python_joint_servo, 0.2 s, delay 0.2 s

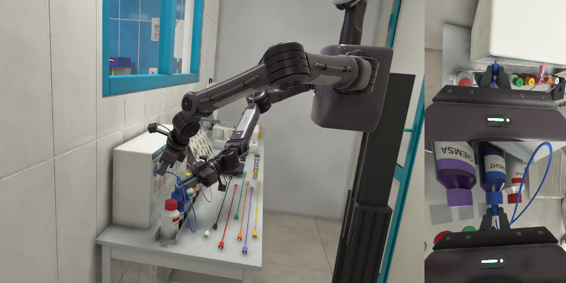R joints 64 0 -119 67 15 -34 90, 566 195 145, 72 55 -41, -61 79 0, 14. L joints 94 48 -119 85 -31 5 -46, 624 214 208, 42 -35 -84, -2 -93 37, 14. Torso joints 864. Base. Camera 331 1217 555, 13 -97 -22, -99 -15 8
right.servo_j([1.119, 0.007, -2.077, 1.175, 0.268, -0.601, 1.573])
right.gripper.move(0.014)
left.servo_j([1.632, 0.845, -2.076, 1.488, -0.545, 0.089, -0.807])
left.gripper.move(0.014)
torso.move(0.864)
base.move(0.000, 0.000, 0.000)

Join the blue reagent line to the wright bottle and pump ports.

right.servo_j([1.112, 0.009, -2.057, 1.161, 0.221, -0.585, 1.582])
right.gripper.move(0.000)
left.servo_j([1.623, 0.814, -2.064, 1.438, -0.533, 0.085, -0.803])
left.gripper.move(0.000)
torso.move(0.862)
